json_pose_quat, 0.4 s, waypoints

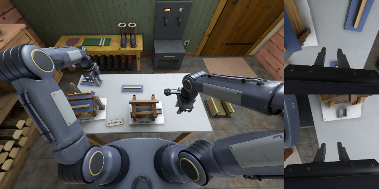R 303 -201 156, 0 0 -100, 100 -2 0, 30. L 535 281 113, -2 -12 -99, 100 -9 0, 30. Base. Camera 43 -2 693, 55 -1 -83, -2 -100 0
{"right": {"position": [0.303, -0.201, 0.156], "rotation": [0.002, -0.716, -0.698, 0.000], "gripper": 0.030}, "left": {"position": [0.535, 0.281, 0.113], "rotation": [0.038, 0.738, 0.672, -0.046], "gripper": 0.030}, "base": [0.000, 0.000, 0.000]}

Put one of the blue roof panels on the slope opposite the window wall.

{"right": {"position": [0.304, -0.201, 0.156], "rotation": [0.003, -0.716, -0.698, 0.000]}, "left": {"position": [0.627, 0.391, 0.052], "rotation": [0.000, 0.757, 0.654, -0.002]}}
